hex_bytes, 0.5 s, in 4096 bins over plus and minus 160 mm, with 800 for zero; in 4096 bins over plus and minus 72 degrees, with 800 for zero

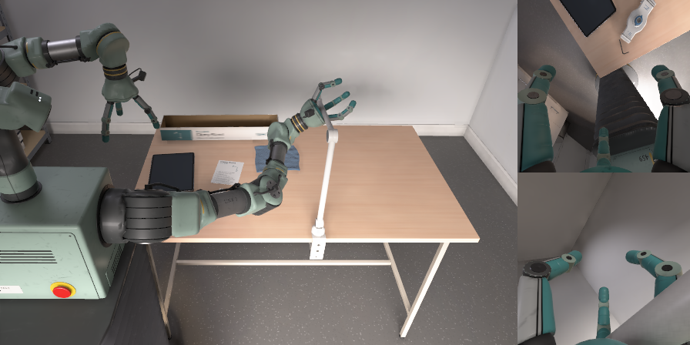R 274 558 1099, 81 -58 10, 59 81 -8, 74, tips 0 -44 147, 39 22 147, -39 23 146. L -369 597 968, 0 100 0, 100 0 1, 142, tips 0 82 147, 71 -41 147, -71 -41 147. Camera 1712, 1 62 78, 100 -1 0

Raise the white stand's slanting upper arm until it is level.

8307A08478018378507A08008008008008008008067F780E7FE802800800800801000800800800800800800800800800
